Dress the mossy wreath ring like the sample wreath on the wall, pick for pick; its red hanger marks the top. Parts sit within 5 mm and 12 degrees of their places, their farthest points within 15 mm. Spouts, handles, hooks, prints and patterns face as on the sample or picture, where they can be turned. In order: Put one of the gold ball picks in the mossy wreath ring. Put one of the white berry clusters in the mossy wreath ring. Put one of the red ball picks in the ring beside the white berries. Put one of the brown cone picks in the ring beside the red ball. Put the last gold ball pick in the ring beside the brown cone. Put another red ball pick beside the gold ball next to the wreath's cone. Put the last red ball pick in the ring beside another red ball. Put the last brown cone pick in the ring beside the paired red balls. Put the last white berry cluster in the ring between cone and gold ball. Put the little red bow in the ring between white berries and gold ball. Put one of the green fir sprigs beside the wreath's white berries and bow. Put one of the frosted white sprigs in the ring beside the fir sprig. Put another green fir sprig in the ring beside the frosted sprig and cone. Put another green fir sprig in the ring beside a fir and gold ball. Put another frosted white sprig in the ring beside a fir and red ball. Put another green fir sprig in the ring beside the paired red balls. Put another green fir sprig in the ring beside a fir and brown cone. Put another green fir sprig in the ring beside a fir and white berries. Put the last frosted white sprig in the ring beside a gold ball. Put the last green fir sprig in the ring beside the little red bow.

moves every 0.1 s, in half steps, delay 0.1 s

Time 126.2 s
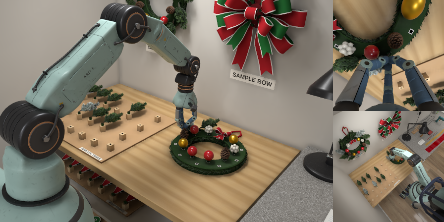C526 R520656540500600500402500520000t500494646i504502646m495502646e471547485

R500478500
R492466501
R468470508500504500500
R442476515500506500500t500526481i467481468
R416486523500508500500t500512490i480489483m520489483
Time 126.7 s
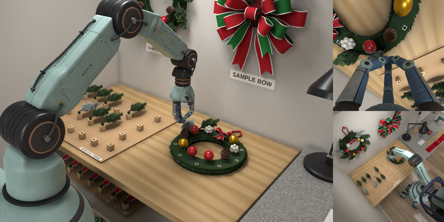C526 R515650541500600500402500522000t500494646i504502646m495502646e468543484

R395494527500512500500t500483500i511506499m490507499
R386498528500514500500t500463501i533519501m470518501
R388500529500514503500t500466502
R388500529500516503500t500473501i529517502m471517502
R388500529500516500500
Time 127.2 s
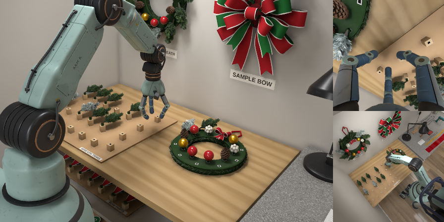C526 R486649548500600500406500533056t500461647i531517647m471516647e454535485

R385500529500516500500m492505499
R388500529500516503500t500499500
R389502527500514503500
R395502527500512503500
R413504523502508501500
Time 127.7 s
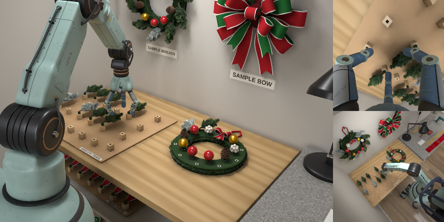C526 R455649556500600500412500547077t500453647i540523647m460523646e439532489

R436506516502506501500
R463506509
R486504504
R499504502499500502500
R500502500
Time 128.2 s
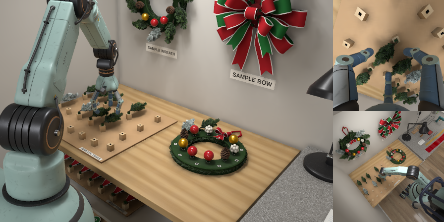C526 R443650559500600500414500550077t500454647i540523647m460523646e433533491

hold
hold
R500500500
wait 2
R500512500
R500524500t500505500i495498500m504498500
R499530502
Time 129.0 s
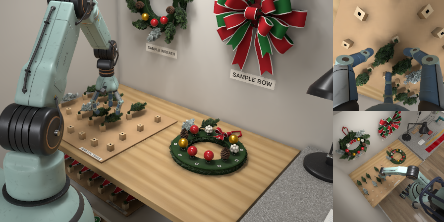C526 R442651559500600500414500550077t500454647i540523647m460523646e433534492

R499530502t500505500m504498500
R500524500t500505500i495497500m504498500
R500516500t500505500i495497500m504498500
R500510500t500506500m504498500
R500506500t500504499i496497499m504497499
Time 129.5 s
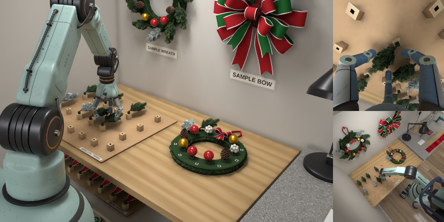C526 R442658559500600500414500550065t500460647i534520647m464521646e434537495

Rt500511497i487492496m513491497
Rt500519494i478486491m522486492
Rt500521493i476485490m524484491
Ri481485492
Rt500521493i489486495m512484494
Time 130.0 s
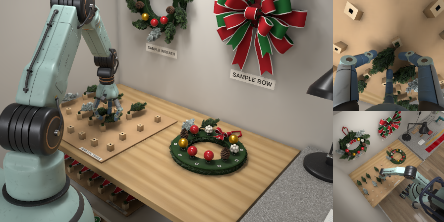C526 R442658559500600500414500550051t500463646i524518644m474520644e434537495

Rt500522493i495487497m506485496
R503496500i497487497m504485497
R503482500
R504468501i497486496m505484496
R510456497
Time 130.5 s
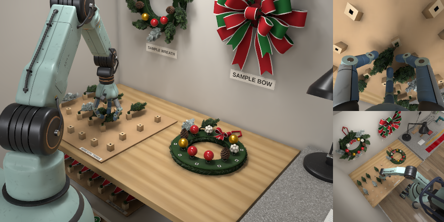C526 R442657559500600500414500551041t500466646i519515643m478517644e434536494

R519456492501494498500
R546466480501482498500t500517494i499487497m503486496
R576478468501472498500
R596490459500460497500
R606496456501452496500t500519493i500487498m501486497
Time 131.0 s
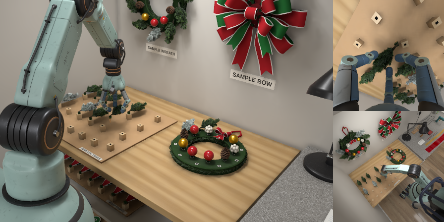C526 R452647555500600501408500539041t500465646i520514643m479514643e437531487

R610500454501448496500
R610500454499444494500
R608500453499444494500t500519494i501487498m500486497
R608500453499446494500
R606502456499452494500i502487498
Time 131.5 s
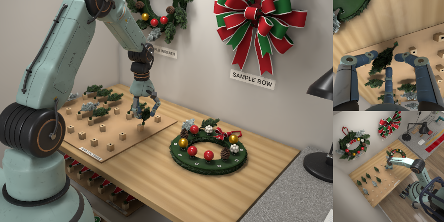C526 R482647543502600503400502491041t500464646i520513643m478514643e449529481

R595508460499460494500
R572516470501472496500t500521493m499487498
R546522480500484497500
R522518492500492497500
R504510498
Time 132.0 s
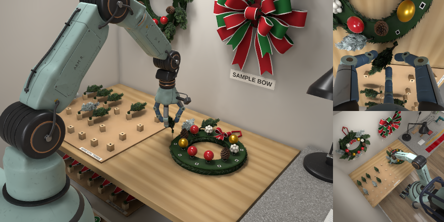C526 R505650534504600504409505460041t500464646i520512644m479513643e460532478

R498504499
hold
hold
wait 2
R501502496
R505502491
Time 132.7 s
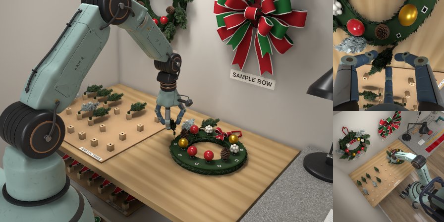C526 R505652533505600504409506459041t500464646i520512644m479513644e460533478

R506502487
R507504485
R504506488
R501510493
R500512497
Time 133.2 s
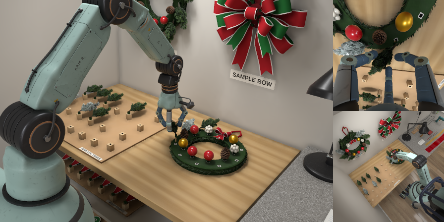C526 R507653530505600504409506459041t500464646i520512644m479513644e461532477

R499514502502500501500
R499512502504500501500
R501510498507500501500
R501510498509500502500
R501512498508500503500
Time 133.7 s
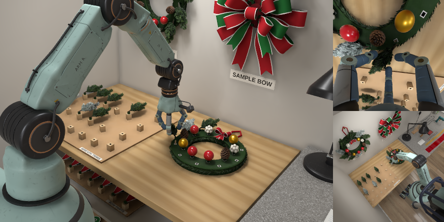C526 R506656530504600507409507459041t500464646i520513643m479513644e462533477

R501508498t500523491
hold
Rt500521492
R500502500
hold
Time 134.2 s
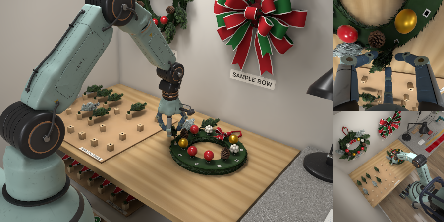C526 R506657530503599510409507459042t500464646i521513644m477512644e463533477

hold
R500500500499500502500t500511497i499496499m501496499
R500498503496500502500t500501500i499500500m501500500
R502496504493500502500t500498500i502501500m498501500
R503490505493500502500t500496500i504501500m495501500
R502482507493502502500t500491500i514506501m487505501
R502474504492500501500t500491500i517507501m484507501
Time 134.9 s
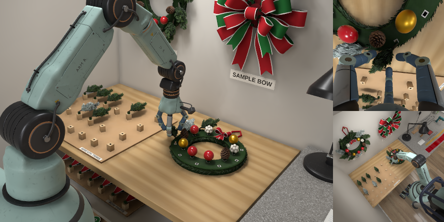C526 R507656530501600506409504459048t500460646i523515644m476515644e463534478

R503472500492500501500i515507502m487507502
R502474497493500502500t500506501i496498502m504498502
R505480491t500512501i491495501m509495501
R508490486
R509496482t500512500i489494500m511494500
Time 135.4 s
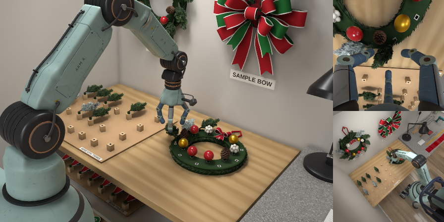C526 R507650530500600500409500459068t500456647i535520647m465520647e462533477

R510500477t500513500i489494500m511494500
R510502477t500513500i489494500m511494500
R510502480t500513500i489493500m512494500
R508504486t500513500i490494500m510494500
R506506489t500506500i495497500m505497500
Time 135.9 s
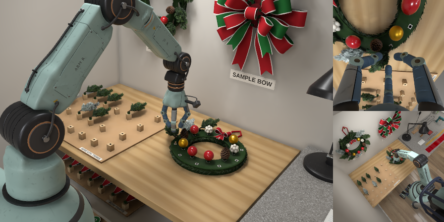C526 R510649525500600500409500459030t500476647i519511647m481511647e463532474

R502508494t500506499i494497499m506496499
R501510498t500506499i494497499m506497499
R501512498
R501514498t500505500i496497500m505497500
R501516498t500504500i496497500m504497500
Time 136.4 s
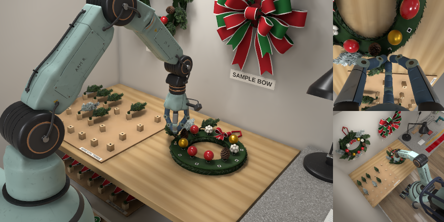C526 R511651523500600500409500459005t500489646i509505647m492505647e464533474

R501522498t500504500i497498500m504498500
R501526498t500505500i497498500
R501524498t500503499i496498498m505498498
R501520498t500505498i494496497m507496497
R500520500t500509495i488493493m512492493
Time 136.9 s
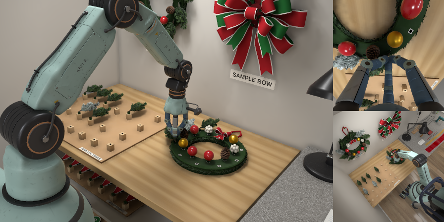C526 R511655522500600500409500459000t500492648i506504647m494504647e466534475

R500518500t500519488i476486482m525486481
Rt500528479i466480467m534480467
Rt500529479i466480467m535480466
Ri466481467
hold
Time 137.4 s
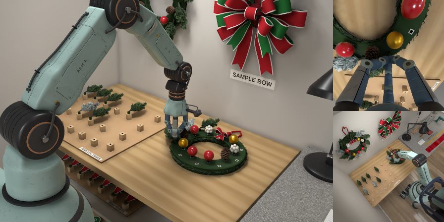C526 R511656522500600500409500459000t500494646i505503646m495503646e466535476

R500502500
R500492500t500527480
R502478501
R497466508500502500500
R483466528500512500500
R471474553500522500500t500527481i467481469m533481468
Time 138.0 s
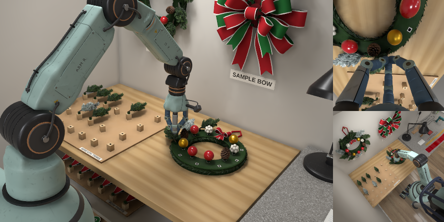C526 R510651523500600500408500461000t500494646i505503646m495503646e464533475

R456486578500536500500t500512490i480489482m520489482
R446494595500546500500t500483500i510506498m490506498
R441498601502554501500t500464501i529517501m467519501
R439500603502558501500i529518502m469519502
R442500602502558501500t500473501i529517502m471517502
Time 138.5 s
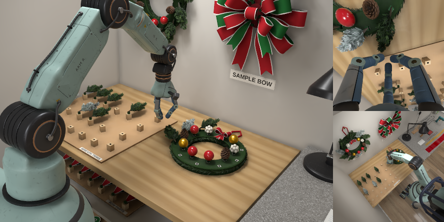C526 R497648547500600500400500501031t500472647i518510646m481511646e458537484

R443500601502558501500
R444502596502552501500
R449504587502542501500
R462506564502530501500i501501500
R476508540503518500500
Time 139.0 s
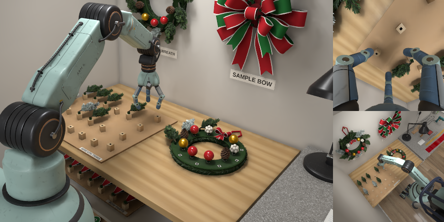C526 R482649573500600499411500546077t500454647i540523646m460523647e452549499

R491506518
R498502506500502500500
hold
hold
hold
B500503500
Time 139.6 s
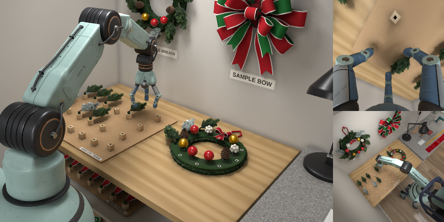C526 R480650577500600500414500551077t500454647i540523646m459523647e451553502

B500507500
R497502500 B501512500
B501517500
B501522500
B502526500
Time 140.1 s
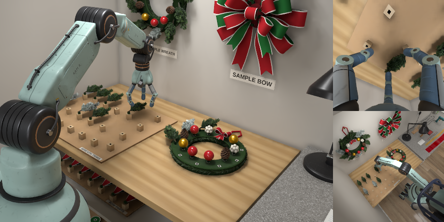C526 R476650580500600500414500551077t500454647i540523646m459523647e447552505

B502529500
B502531500
B502533500
B502536500
R499500502 B502536500
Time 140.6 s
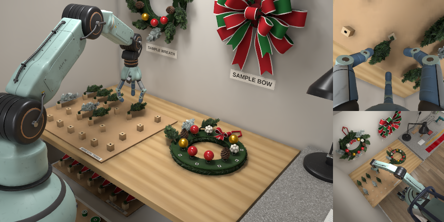C526 R464650590500600500414500551077t500454647i540523646m459523647e434552516

B502536500
B502535500
B502534500
B502532501
B502529501
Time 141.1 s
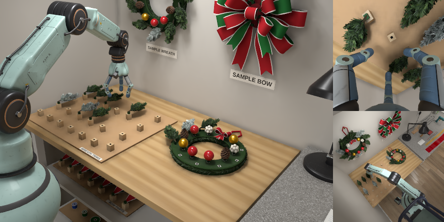C526 R447650604500600500414500551077t500454647i540523646m459523647e419553528

B502525500
B502521500
B501517500
B501513500
B500508500
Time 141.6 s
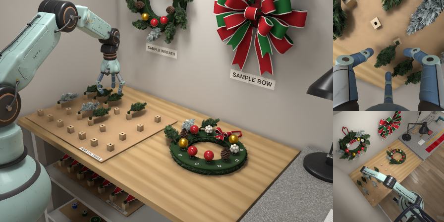C526 R437650612500600500414500551077t500454647i540523646m459523647e409553537

B500504500
hold
hold
hold
hold
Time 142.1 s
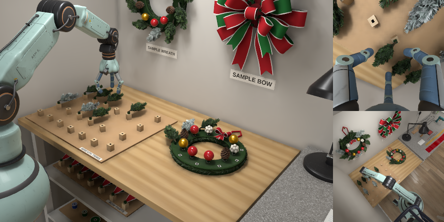C526 R436650613500600500414500551077t500454647i540523646m459523647e407553538

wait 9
R502512501
R503524502t500505500i496497500m504498500
R503530502500502500500
R502530504t500505500m504498500
R500524503t500505500i496498500m504498500
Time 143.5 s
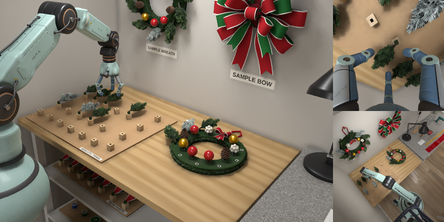C526 R437654613500600500414500551071t500457647i538522646m462522647e408555539

R500518500t500505500i496498500m504498500
R500510500t500506500i496498500m504497500
R500506500t500501500i499500500m501499500
Rt500508498i491494498m510493498
Rt500516495i481488494m519488494
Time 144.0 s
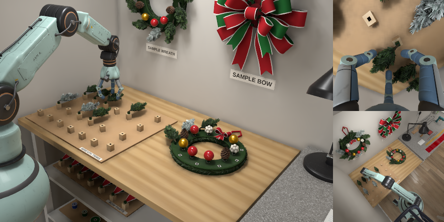C526 R437658614500600500414500552064t500461647i534520647m465521647e408557541

Rt500522492i476485490m526484490
Rt500521493i479486491m523484491
Rt500521493i485486493m515484493
Rt500522493i493486497m506484496
R503496500i497487498m503484497
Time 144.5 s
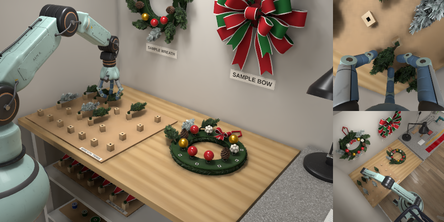C526 R436659614500600500414500552044t500464646i519517643m480519643e408557541

R503480500i498486498
R504462498500502500500
R510452487500510500500
R519452469500526500500t500519493i499487497m503486496
R536460444501554498500
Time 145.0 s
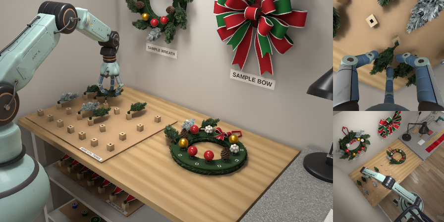C526 R437652612500600500416500555040t500466646i519515643m479515644e408553538

R549474422503578500500t500518493i500487497m501486496
R551484416502590501500
R550490420500594503500i501487497m500486497
R549494424500596503500i502487498
R546496429502596501500
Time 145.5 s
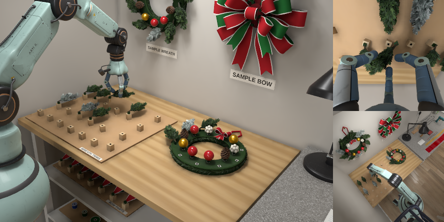C526 R450645593500600501474499596040t500464646i519513643m479514643e412540525

R542498431502596501500i503487498m499487498
R540500433500594503500
R542500434500594503500
R542500434502596501500
R541500435502598501500
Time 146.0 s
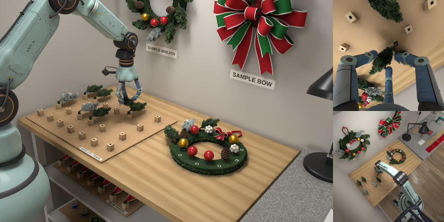C526 R462645574500600502561498580041t500464646i520512643m479513643e417533515

R541500435500598503500
R541500438500596503500
R541500435503598502500
R538500436503596502500
R541500435502596504500
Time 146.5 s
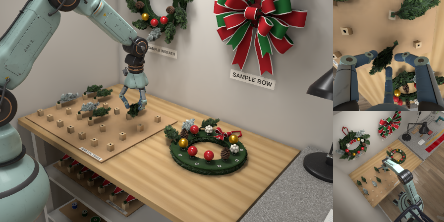C526 R473645556501600504600499498041t500464646i520512643m479513643e421530506

R542500434502598504500
R542500434500596503500
R545500431502598504500i503488498m498487498
R544502428502598504500
R548504423502598504500
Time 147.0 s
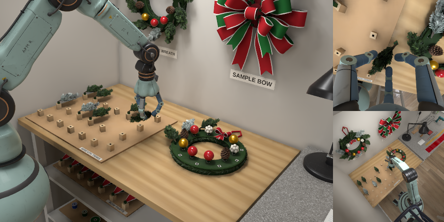C526 R485645538501600505559503419041t500464646i520512643m479513643e425529498

R549506422502596504500
R553508417502596504500
R553514417502592504500
R543522432502570504500
R531528451502548501500
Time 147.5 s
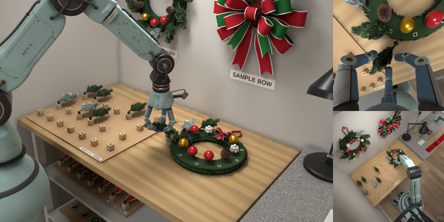C526 R499647516501600506471506404041t500464646i520512643m479513644e433530489

R515522474500524500500
R505512491
R500504500
hold
hold
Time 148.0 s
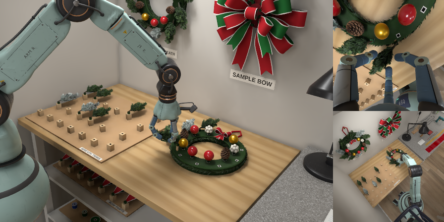C526 R503651509501600506450506414041t500464646i520512643m479513644e437533486

hold
hold
R504502498
R508502496
R511504493
R512506491
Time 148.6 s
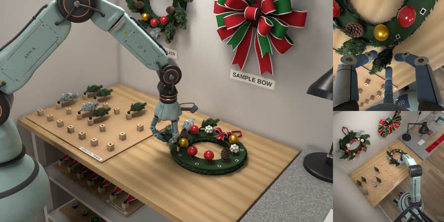C526 R504652508501600506451506413041t500464646i520512643m479513644e438534486

R509508495
R505510497
R500512497
R497514498502500501500
R498514499503500502500t500521492i504488499
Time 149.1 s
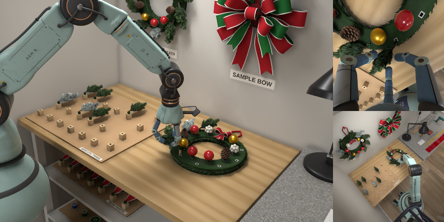C526 R506655507501600506451506413041t500464646i520512643m479513644e440535486

R501512498503500505500
R503512500505500507500
R503512500505500507500
R501508498503500505500i500488497
hold
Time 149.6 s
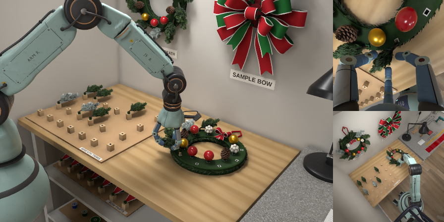C526 R506657507497599510450507414043t500464645i523513644m477513644e443538485

hold
hold
R499502502497500500500t500511497i499495499m501496499
R499498504496500499500t500499500i500500501m501500500
R499494504494500498500t500498500i502501500m498501500
R498490506492502497500t500496500i504501500m495501500
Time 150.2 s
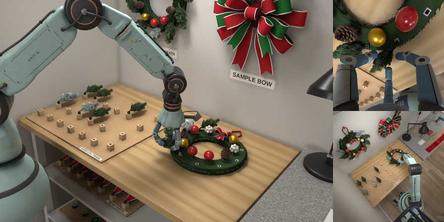C526 R506657507497600509451506413044t500463645i523513644m478514644e443538485

R498482506491500498500t500492500i512506500m486506501
R499474504491500498500t500491500i514507501m484507501
R502470501492500497500t500493501i513507502m488506502
R506472499494500498500t500506501i496498501m504498501
R508482496t500511501i491495501m510495501
